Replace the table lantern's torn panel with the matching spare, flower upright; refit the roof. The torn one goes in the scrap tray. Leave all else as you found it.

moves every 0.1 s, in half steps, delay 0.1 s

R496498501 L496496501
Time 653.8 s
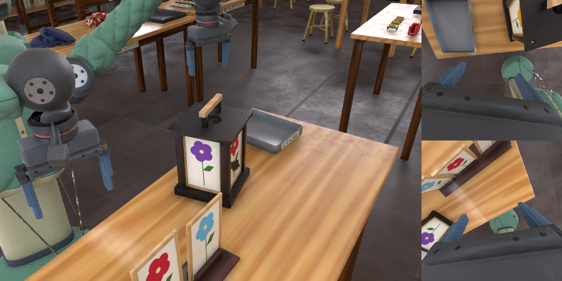C531 R442601372500600500419500441110e320563342 L498595511500600500419500441110e454545630

B500500506
B500500521
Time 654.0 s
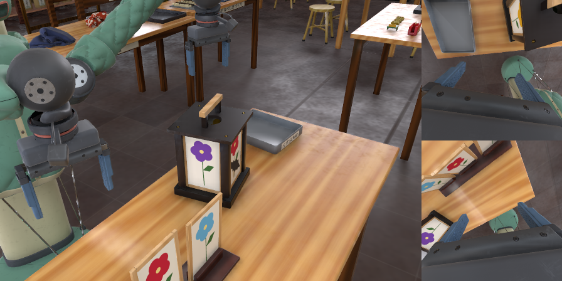C531 R443601373500600500420500440110e321563342 L498595512500600500420500440110e453545631

R498496501 B500500538
L499498503 B500500548
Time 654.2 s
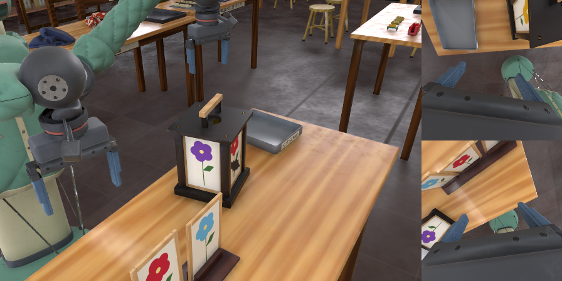C531 R450601379500600500423500436110e330563342 L497595521500600500423500436110e447545638

B500500544
B500500532
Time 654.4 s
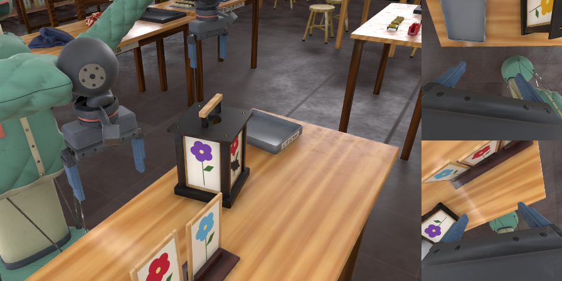C531 R459601388500600500427500431110e342563343 L497596533500600500427500431110e439545646

hold
hold
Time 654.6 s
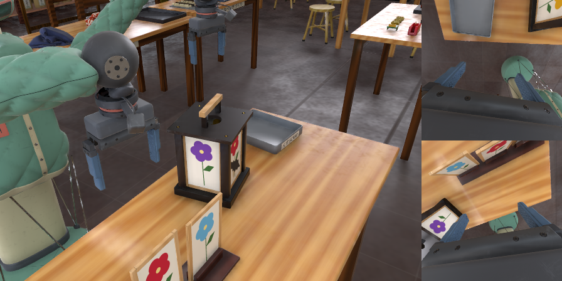C531 R462601392500600500429499429110e346563344 L496595538500600500429500429110e435545648

hold
hold
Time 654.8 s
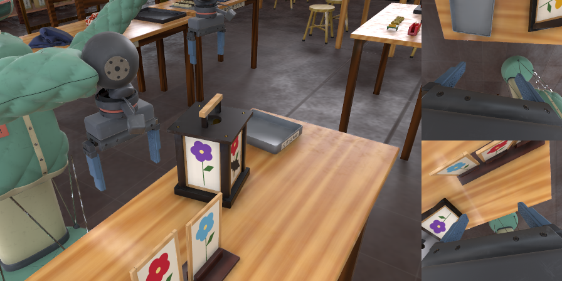C531 R462601391500600500429500430110e346563344 L496595537500600500429500429110e436545648

hold
hold
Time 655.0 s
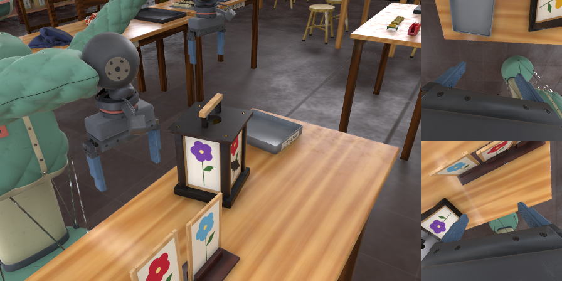C531 R462601391500600500429500429110e346563344 L496595537500600500429500429110e435545648

hold
hold
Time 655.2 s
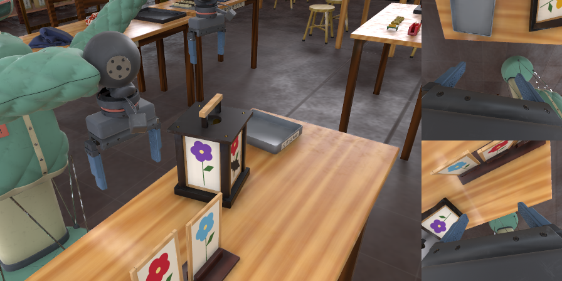C531 R462601391500600500429500429110e346563344 L496595538500600500429500429110e435545648

L496496491500494500500
L497494482500486500494
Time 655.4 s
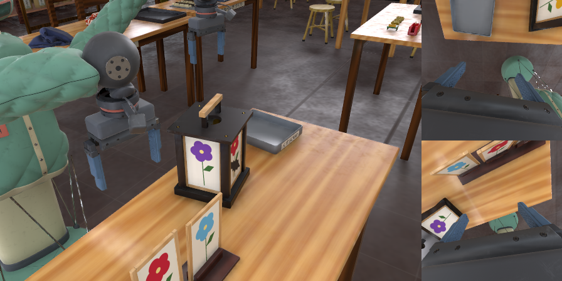C531 R462601391500600500429500430110e346563344 L496595537500600500430500428110e436545648

L499492470500476500500
L497492460500468500491
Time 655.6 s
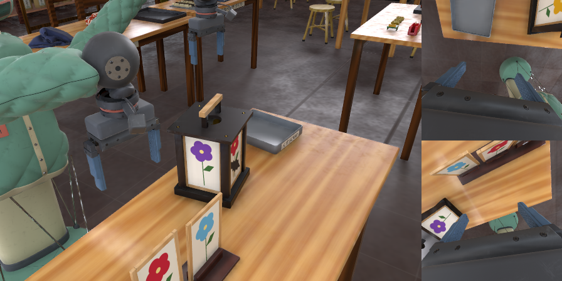C531 R462601391500600500429500430110e346563344 L496595534500600500436500423104e437542645

L497490454500462500500
L498490451499460498495
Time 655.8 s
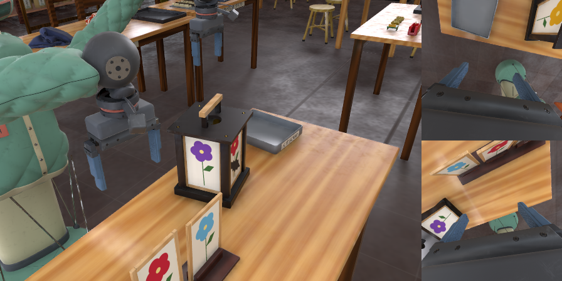C531 R462601391500600500429500430110e346563344 L497594529499600500447500415100e438537641

L498490451499460498500
L498488451500460500496e511440440
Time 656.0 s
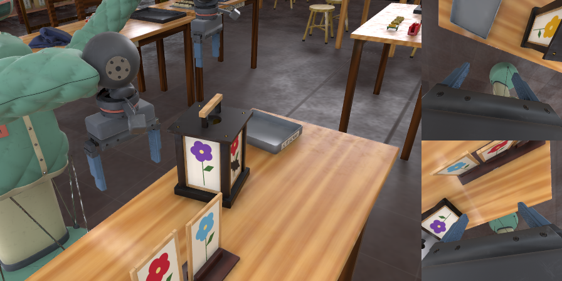C531 R462601391500600500429500430110e346563344 L497594524500600500460500408095e438531636

L498488451500460500500
L497488449500460500495e520458443
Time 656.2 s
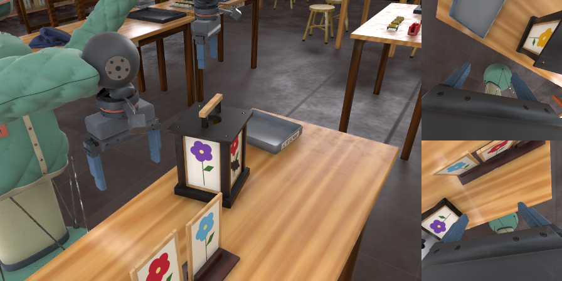C531 R462601391500600500429500430110e346563344 L497593519500600501474501403091e438524630

L497490449499460498500e535480452
L500492451497460499495e546496458
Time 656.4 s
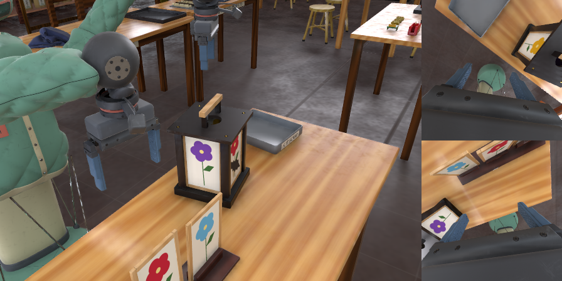C531 R462601391500600500429500430110e346563344 L497592513500600501488501401086e440522626

L500490451497460499500e546496458
L498490451498460501496e548498458
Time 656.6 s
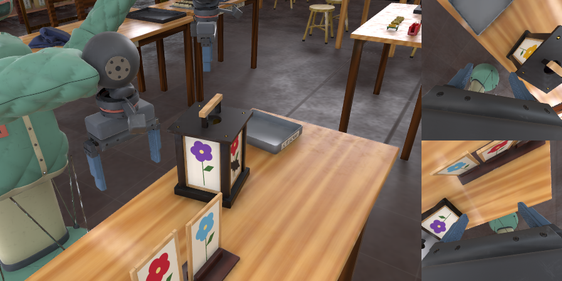C531 R462601391500600500429500430110e346563344 L497591508500600500503500400081e444522622

L497488449500460500500e544494453
L497490449500460500495e544498453
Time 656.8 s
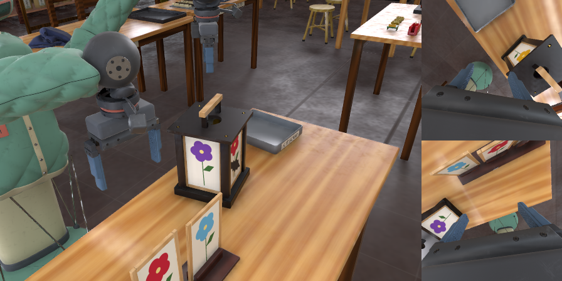C531 R462601391500600500429500430110e346562344 L498590503500600500517500401077e448521619

L497490449500460500500e539494452
L498490451500460500496e541498452
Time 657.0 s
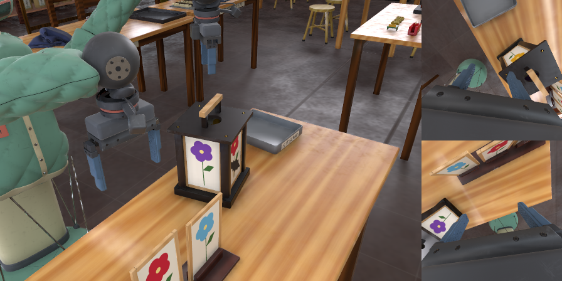C531 R462601391500600500429500430110e346563344 L498590498500600500531501405072e451520615

L498490451499460498500e539494451
L498490451499460498495e539498451
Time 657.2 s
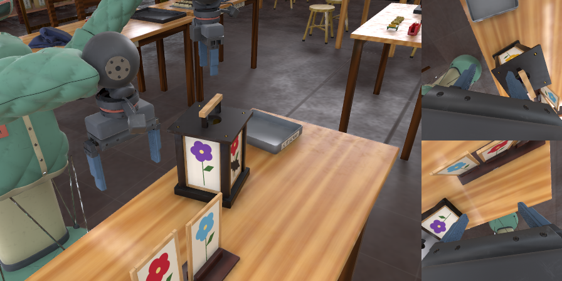C531 R462601391500600500429500430110e346563344 L498589493500600501544501410068e454520611

L497488449500460500500e535494448
L497490449498460501496e537498447
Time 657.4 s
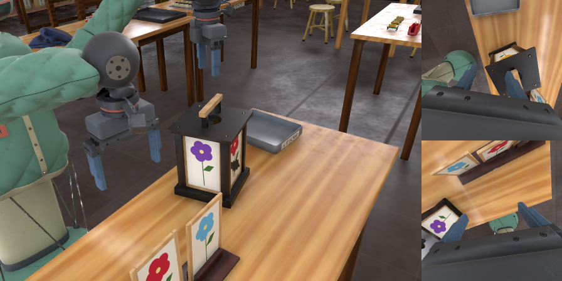C531 R462601391500600500429500430110e346563344 L498588487500600501557501418063e457519606

L499490449498460501500e533494446
L499492449500460500497e541502445
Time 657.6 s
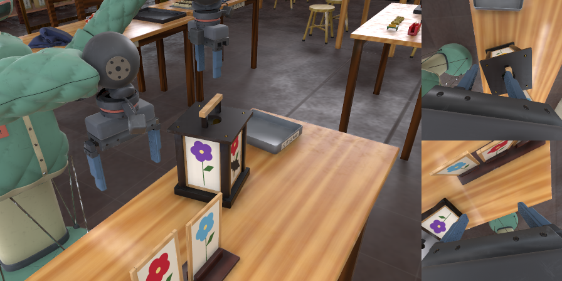C531 R462601391500600500429500430110e346562344 L498587482500600500568500427059e459519602

L496496441500460500500e549510440
L499502436499462498500e545504433
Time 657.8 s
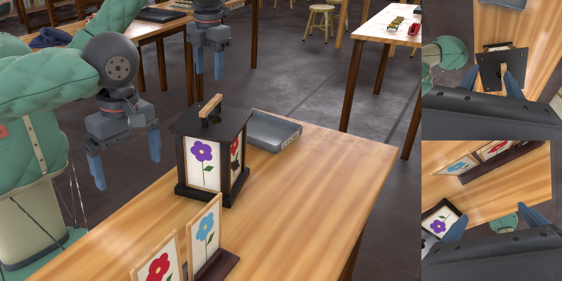C531 R462601391500600500429500430110e346562344 L498587476499600501578501438056e464519597

L499508432499462498500e542502426
L498508430500466500500e533496420
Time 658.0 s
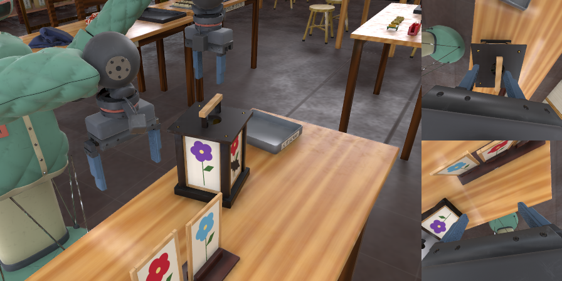C531 R462601391500600500429500430110e346562344 L499588469500600501586500449056e467519591

L499508442498474501500e522490429
R496496501 L497506458498482501500e510488444
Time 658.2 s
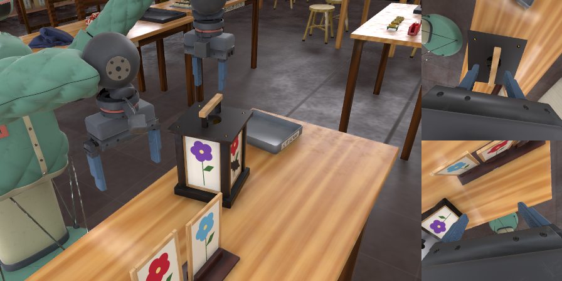C531 R462601391500600500429500430110e346562344 L499590462499600501591501458056e469518584

L496500480499490498500e508494465
L496498495e508500477
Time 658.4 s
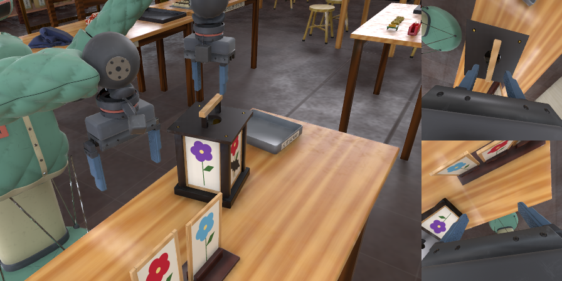C531 R462601391500600500429500430110e346562344 L499590459500600501593501462056e469517582

Le509502486
hold
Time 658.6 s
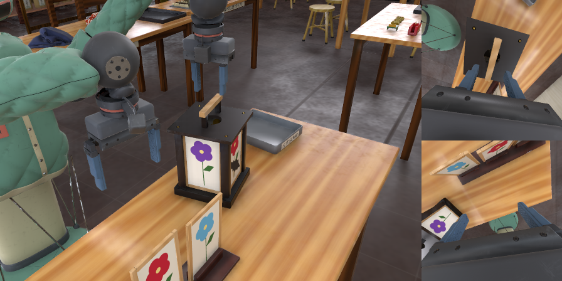C531 R462601391500600500429500430110e346562344 L499590460500600500593500462056e469517582

hold
hold
hold
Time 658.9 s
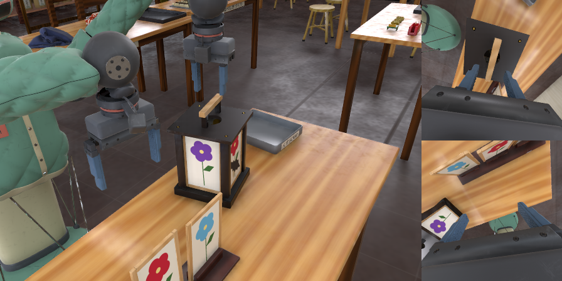C531 R462601391500600500429500430110e346562344 L499590460500600500593500462056e469517582

hold
hold
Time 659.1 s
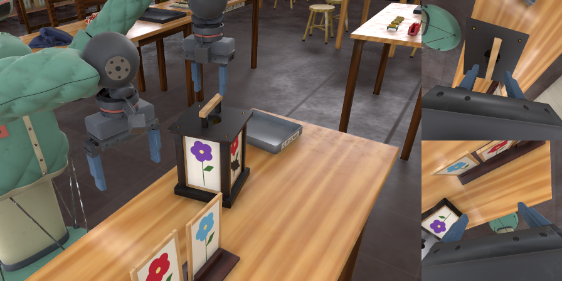C531 R462601391500600500429500430110e346562344 L499590460500600500593500462056e469517582

hold
L496496501
L494494502
hold
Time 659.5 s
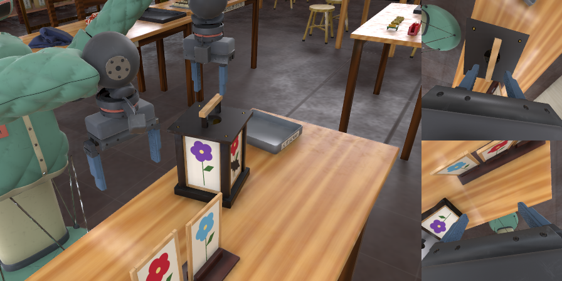C531 R462601391500600500429500430110e346562344 L499590460500600500593500462056e469517582

hold
hold
